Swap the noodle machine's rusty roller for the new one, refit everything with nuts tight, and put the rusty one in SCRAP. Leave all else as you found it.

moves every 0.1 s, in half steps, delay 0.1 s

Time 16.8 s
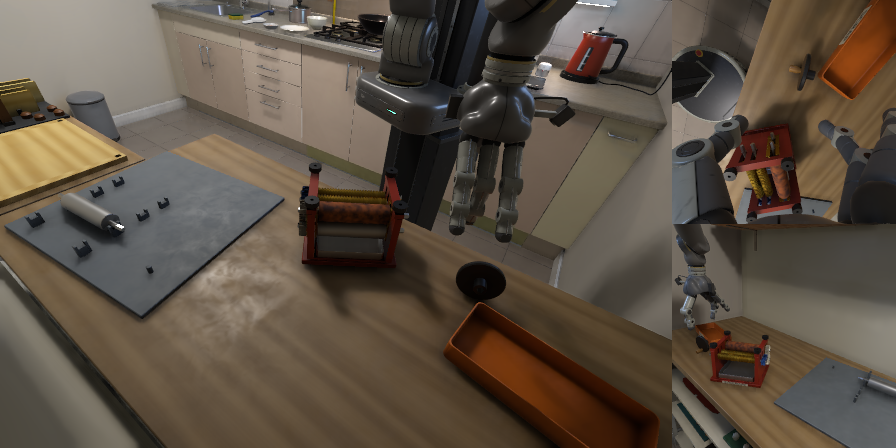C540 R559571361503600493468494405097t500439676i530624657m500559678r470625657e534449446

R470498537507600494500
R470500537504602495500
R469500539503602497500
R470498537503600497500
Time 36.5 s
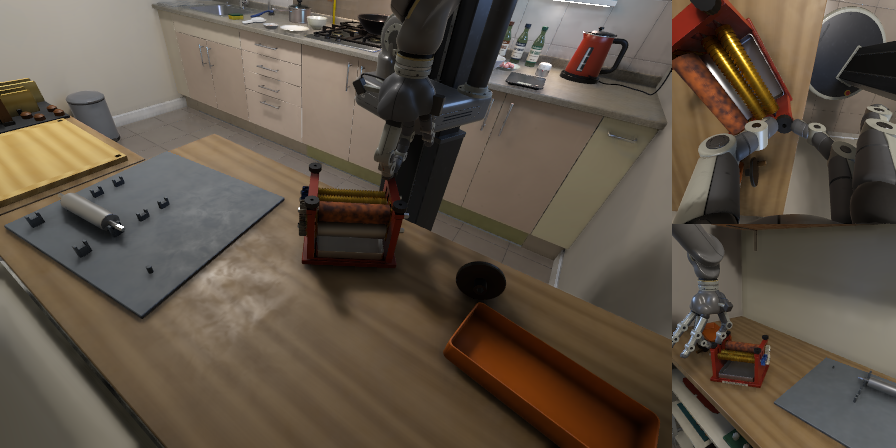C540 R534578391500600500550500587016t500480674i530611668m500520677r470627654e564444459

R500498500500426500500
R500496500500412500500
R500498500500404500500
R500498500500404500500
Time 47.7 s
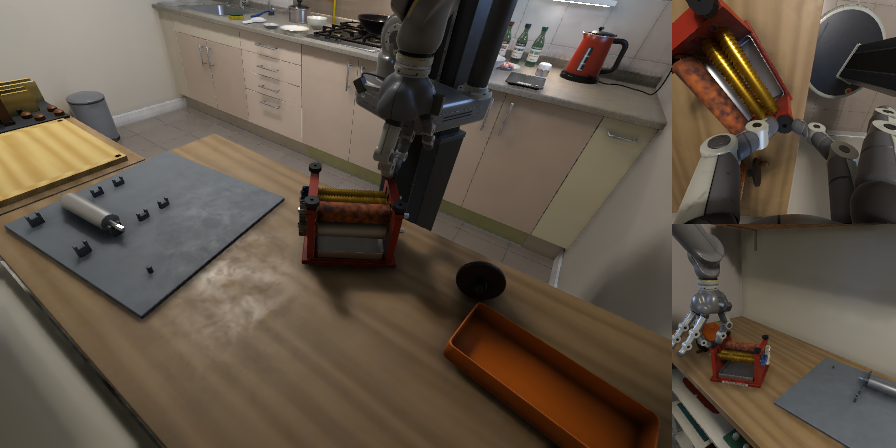C540 R534578391500600500555500583016t500480675i530617664m500520678r470622659e566444459

Ri500506495
Ri500506495
hold
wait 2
R502500501500486500500
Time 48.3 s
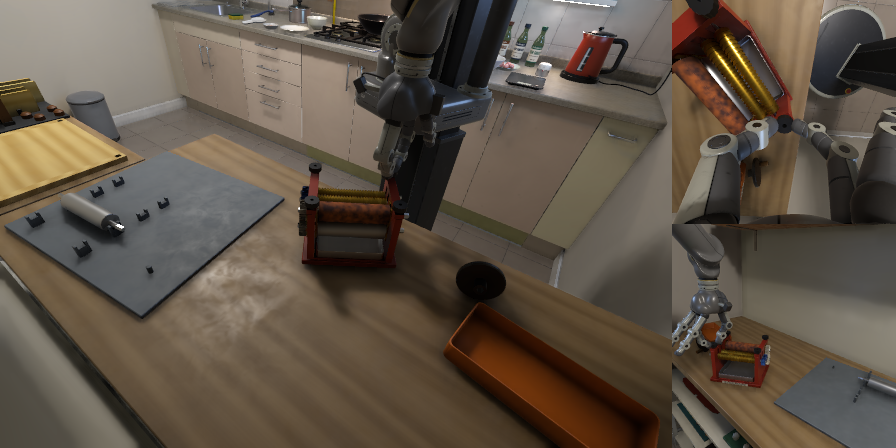C540 R534578391500600500555500583016t500480675i530623658m500520678r470626655e566444459

R502500501500466500500
R502500501500444500500
R502500501500426500500
R500500500500412500500
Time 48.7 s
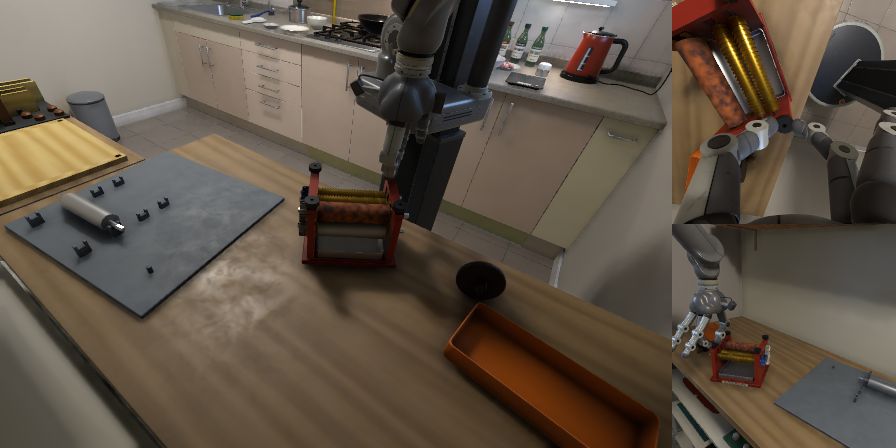C540 R534578391500600500533500594016t500480675i530623658m500520678r470626655e563444460

R500500500500404500500
R499500502500402500500
R499498502500402500500
R499498502500402500500
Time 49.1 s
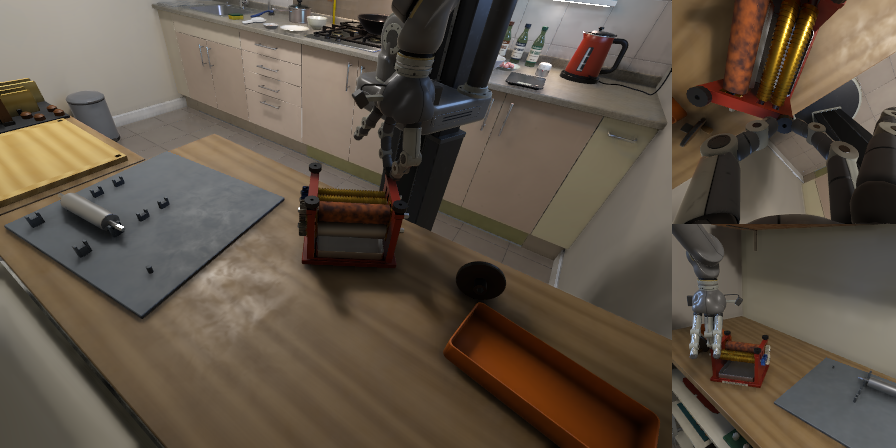C540 R534578391500600500462500593016t500480675i530623658m500520678r470626655e559443461

R499498502500404500500
R499496502500410500500
R499496502500418500500
R499496502500438500500
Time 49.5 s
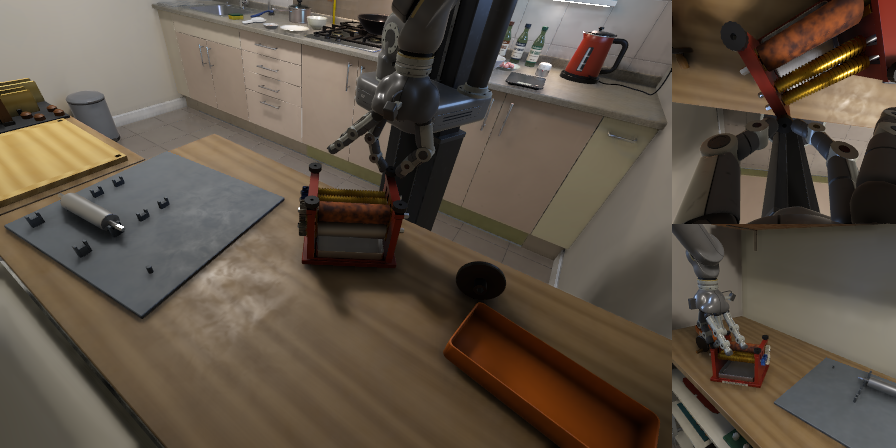C540 R534578391500600500410500543016t500480675i530623658m500520678r470626655e556443462

R500496500500460500500
R498496499500480500500
hold
hold
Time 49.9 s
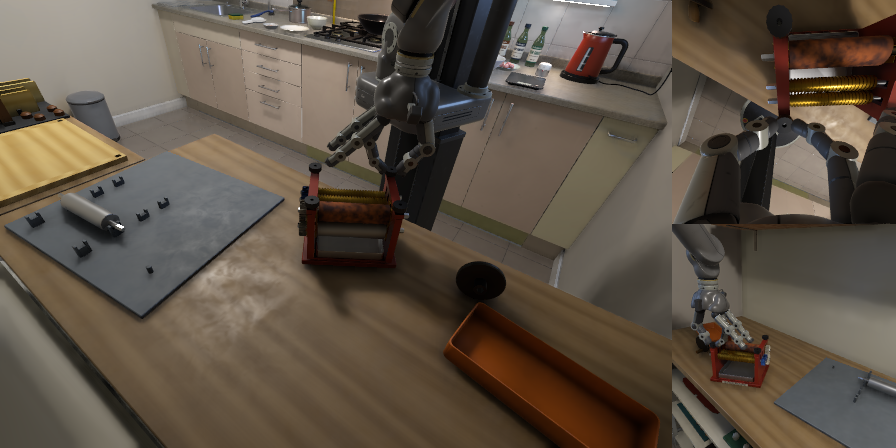C540 R534578391500600500400500510016t500480675i530623658m500520678r470626655e555442462

R499496502499484502500
R499496502499464502500e504498502
R498496499500444500500
R498496499500426500500
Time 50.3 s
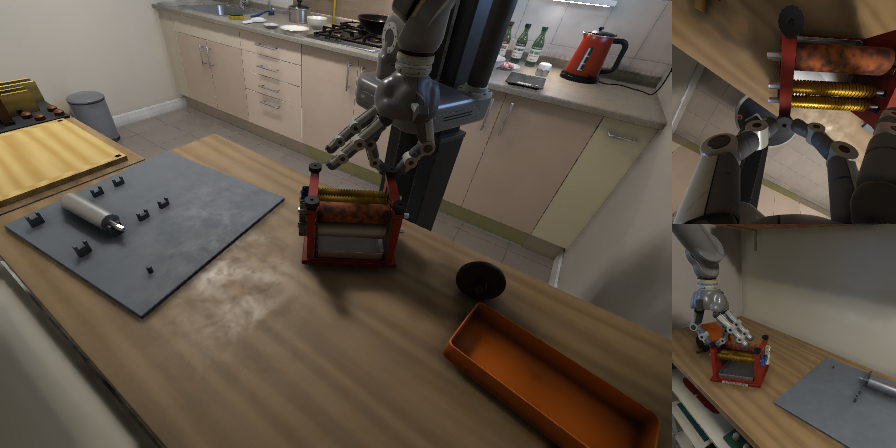C540 R534577391500600500400500496016t500480675i530623658m500519678r470626655e555442462

R497496501500412500500
R498496499500404500500
R498496499499400502500
R498496499499400502500
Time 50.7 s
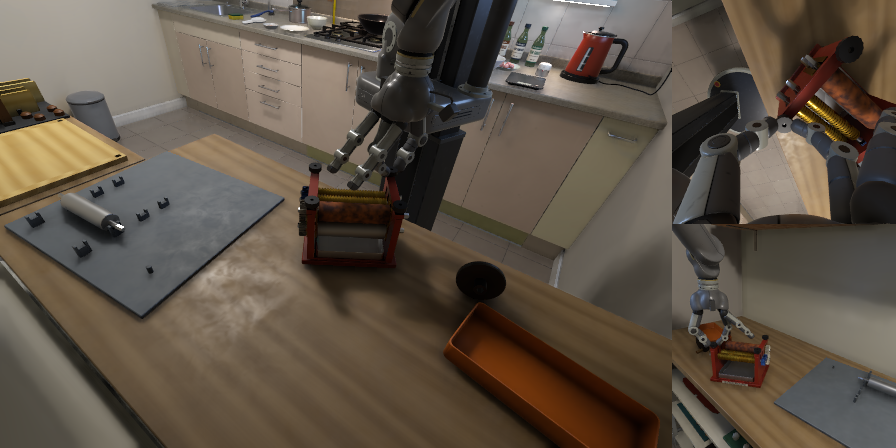C540 R534577391500600500423500436016t500480675i530623658m500519678r470626655e554442462

R498496499500402500500
R498496499500406500500
R498496499500410500500
R498496499500418500500
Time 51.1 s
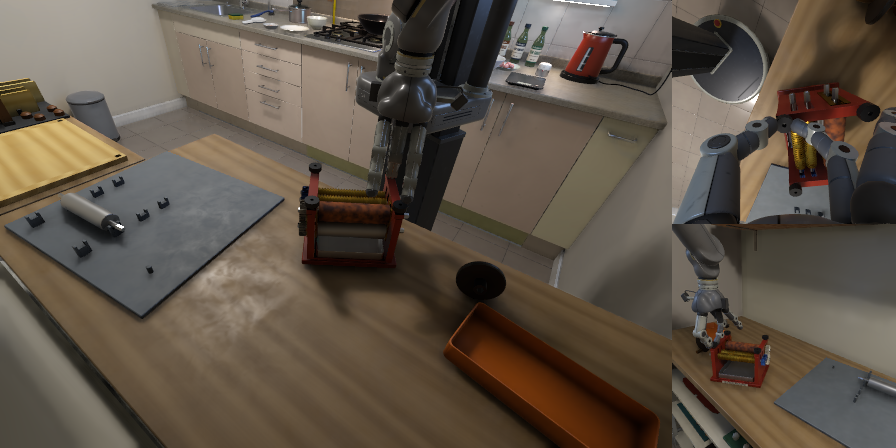C540 R534577392500600500489500401016t500480675i530623658m500519678r470626655e552442463

R498496499500436500500
R500496500500456500500
R500496500498476499500
hold
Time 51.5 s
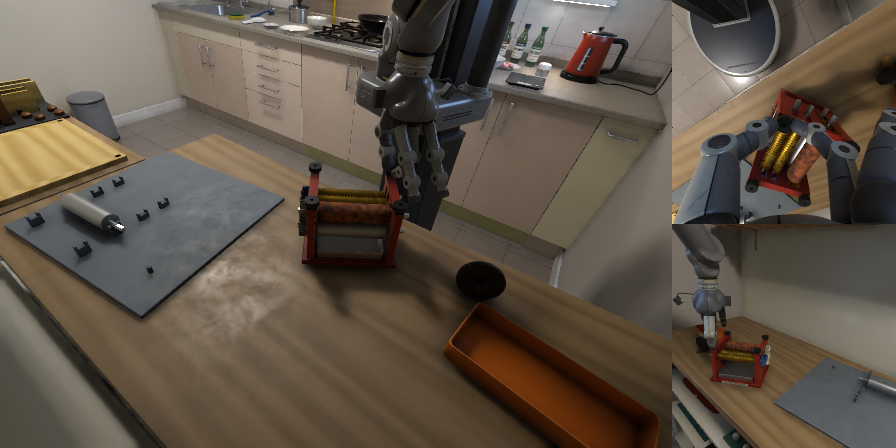C540 R534577392500600501538500408016t500480675i530623658m500520678r470626655e551442463

hold
R501496498499486502500
R501496498499466502500
R498496499500444500500
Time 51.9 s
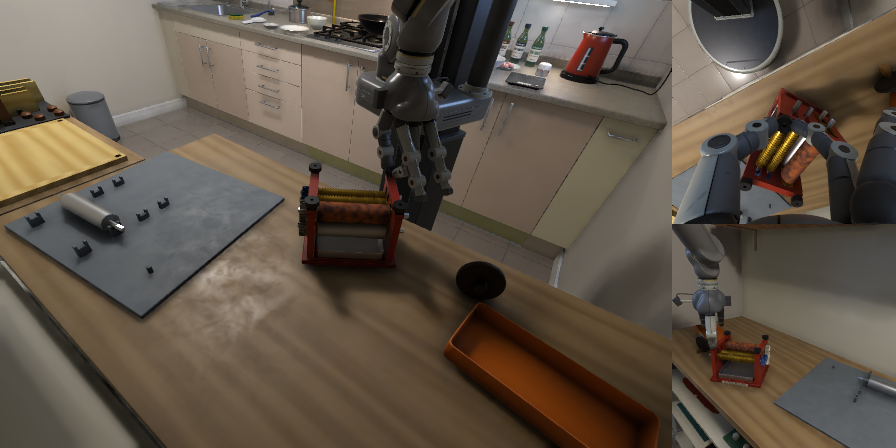C540 R534577392500600500546500411016t500480675i530623658m500519678r470626655e551442463

R498496499500424500500
R501496498500412500500e504502502
R501496498500408500500
R501496498500406500500
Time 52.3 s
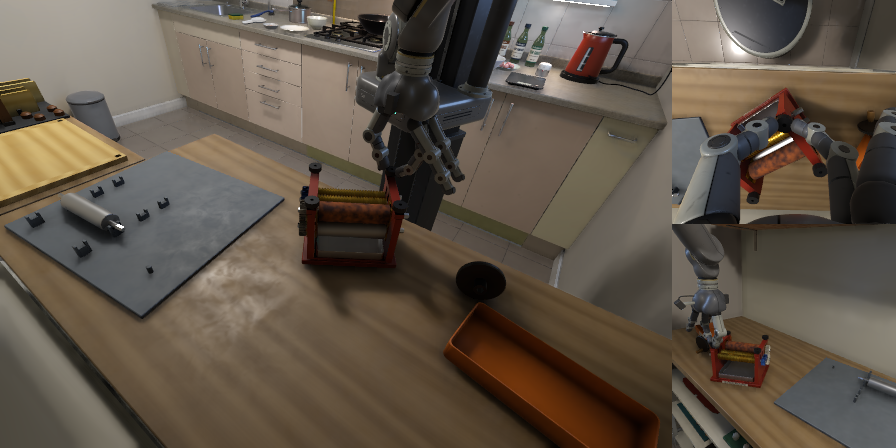C540 R534577392500600500585500448016t500480675i530623658m500519678r470626655e551442463

R500496500500406500500
R500496500500404500500
R500496500500404500500
R500496500500410500500
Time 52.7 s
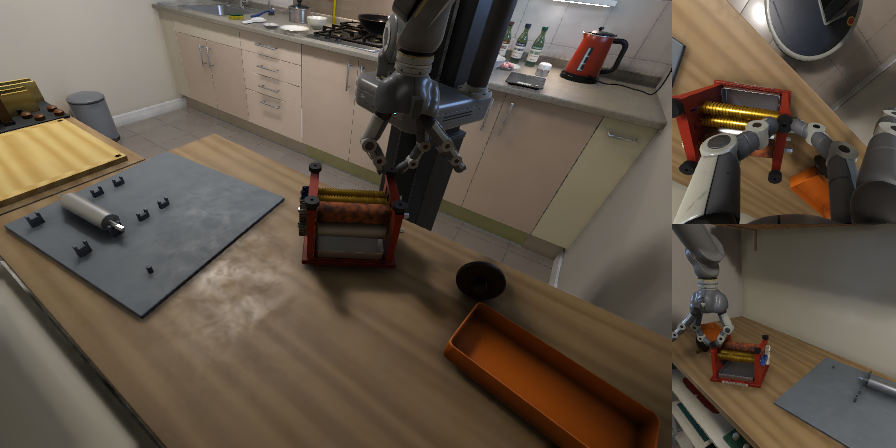C540 R534577391500600500598500518016t500480675i530623658m500519678r470626655e550442463

R500496500500416500500
R500496500500432500500
R500496500500452500500
R500496500500472500500
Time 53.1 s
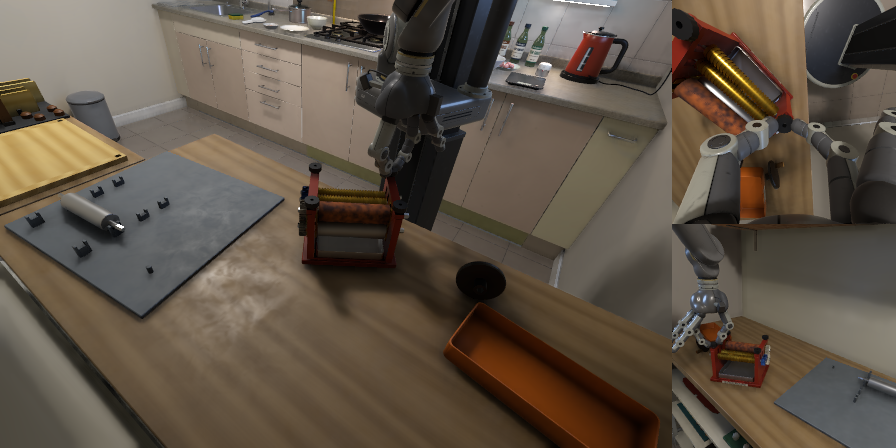C540 R534577391500600500568501573016t500480675i530623658m500520678r470626655e549442464

hold
hold
Rt500525488i500503497m500461479
Rt500512496i500501499m500481493
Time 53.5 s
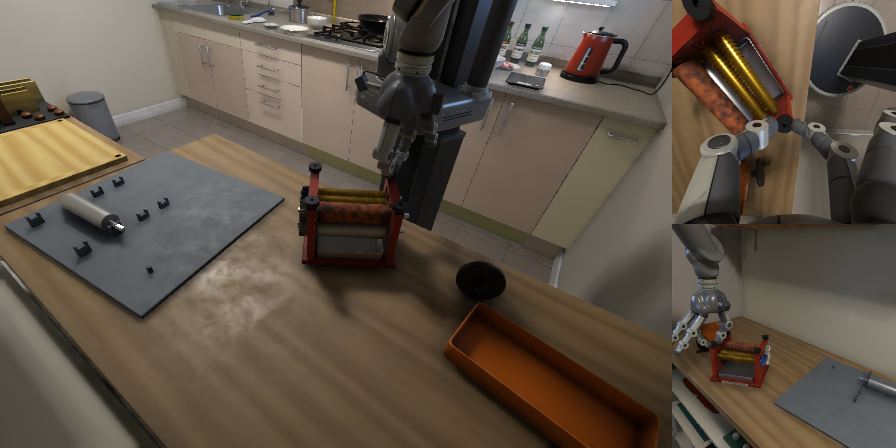C540 R534577391499600500559501581016t500480675i530624658m500520678r470626655e549442464

Rt500499500i500500501m500500501
Rt500498500m500501500
Rt500497499m500502499
Rt500497500m500503499
Rt500493500i500501499m500506499r500499501
